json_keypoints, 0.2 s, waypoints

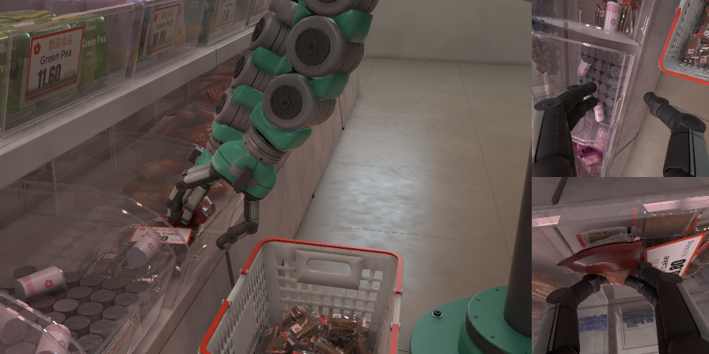R 748 51 84, 48 0 -88, 15 98 9, 22, tips 0 -26 145, 12 13 146, -12 13 146. L 648 370 209, 58 -9 -81, -81 -5 -58, 65, tips 0 42 145, 12 -40 146, -12 -40 146. Camera 469 1210 593, 9 -94 -34, -99 -11 1
{"right": {"points": [690.2, 50.3, 189.5, 744.3, 30.3, 82.2, 750.7, 71.4, 85.9], "thumb": [0.0, -25.9, 144.6], "index": [11.5, 13.1, 145.7], "middle": [-11.5, 12.6, 145.6]}, "left": {"points": [577.9, 380.9, 305.8, 613.4, 368.0, 184.2, 682.5, 372.3, 233.7], "thumb": [0.0, 41.9, 145.3], "index": [11.5, -40.4, 146.4], "middle": [-11.5, -40.4, 146.4]}}

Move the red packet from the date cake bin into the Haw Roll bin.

{"right": {"points": [690.2, 50.2, 189.5, 745.6, 38.7, 82.9, 749.4, 63.1, 85.1], "thumb": [0.0, -19.6, 143.6], "index": [11.5, 7.5, 144.6], "middle": [-11.5, 8.2, 144.5]}, "left": {"points": [578.0, 380.7, 305.8, 613.3, 367.9, 184.0, 682.8, 372.2, 233.8], "thumb": [0.0, 41.8, 145.4], "index": [11.5, -40.8, 146.2], "middle": [-11.5, -40.8, 146.2]}}
